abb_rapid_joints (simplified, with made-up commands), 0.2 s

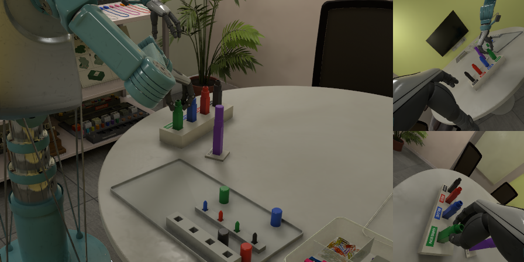R joints 28 55 -55 129 14 -79 73, 398 -237 122, 0 0 -100, 99 -14 0, 20, tips 14 29 124, 21 63 125, 4 64 125. L joints 68 24 -52 56 101 -69 -64, 592 103 234, 4 -26 -97, -17 95 -26, 96, tips 15 12 123, 21 -106 124, 4 -106 125. Torso joints 352. Base. Camera -444 -1375 747, 56 69 -45, 78 -62 2
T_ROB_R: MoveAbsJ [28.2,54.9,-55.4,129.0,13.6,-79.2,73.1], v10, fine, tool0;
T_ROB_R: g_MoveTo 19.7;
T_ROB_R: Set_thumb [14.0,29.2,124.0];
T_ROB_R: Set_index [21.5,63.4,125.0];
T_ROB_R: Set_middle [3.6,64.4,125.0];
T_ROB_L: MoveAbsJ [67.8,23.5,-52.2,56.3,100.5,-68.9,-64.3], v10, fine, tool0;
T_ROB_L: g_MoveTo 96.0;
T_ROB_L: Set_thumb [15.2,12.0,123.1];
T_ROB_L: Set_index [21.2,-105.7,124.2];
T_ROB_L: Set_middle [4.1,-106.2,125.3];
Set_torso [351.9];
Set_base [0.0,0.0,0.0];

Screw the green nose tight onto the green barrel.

T_ROB_R: MoveAbsJ [20.1,50.8,-45.5,128.9,11.8,-80.7,66.7], v200, fine, tool0;
T_ROB_R: g_MoveTo 5.2;
T_ROB_R: Set_thumb [19.2,47.2,118.1];
T_ROB_R: Set_index [20.8,54.1,122.0];
T_ROB_R: Set_middle [3.9,57.5,122.2];
T_ROB_L: MoveAbsJ [67.8,23.4,-52.2,56.1,100.5,-68.9,-64.4], v10, fine, tool0;
Set_base [0.2,0.1,0.0];
